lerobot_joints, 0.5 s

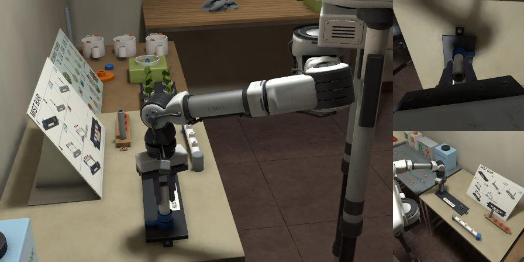R joints -102 106 99 107 76 77 -129, 559 365 92, 0 -1 -100, 81 59 0, 24. Torso joints 635. Base. Camera 206 1382 803, 23 -86 -45, -97 -24 -3
{"j1.pos": -101.6, "j2.pos": 106.0, "j3.pos": 99.2, "j4.pos": 106.8, "j5.pos": 76.5, "j6.pos": 76.8, "j7.pos": -128.7, "grip.pos": 22, "t1.pos": 635.1, "forward.pos": 0.0, "left.pos": 0.0, "turn_left.pos": 0.0}

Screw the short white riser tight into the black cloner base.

{"j1.pos": -102.1, "j2.pos": 101.9, "j3.pos": 95.9, "j4.pos": 106.9, "j5.pos": 79.8, "j6.pos": 81.1, "j7.pos": -65.3, "grip.pos": 18, "t1.pos": 635.0, "forward.pos": 0.0, "left.pos": 0.0, "turn_left.pos": 0.0}
